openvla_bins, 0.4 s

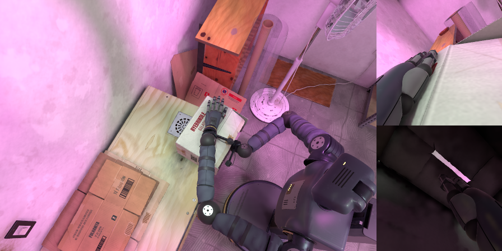R 125 78 1427, -41 5 91, -69 -67 -27, 30, tips 56 104 74, 27 143 97, 5 154 102, -18 145 97, -40 123 85. L 150 -41 1340, 12 -8 99, -21 97 10, 28, tips 50 -105 74, 26 -144 97, 5 -153 102, -17 -145 97, -39 -123 85. Base. Camera 2161, 0 -38 -93

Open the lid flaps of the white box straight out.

108 118 132 126 130 129 79 128 128 128 128 128 128 128 128 128 128 128 128 128 128 128 128 128 128 128 128 128 81 127 127 127 128 128 128 128 128 128 127 126 125 128 128 128 128 128 128
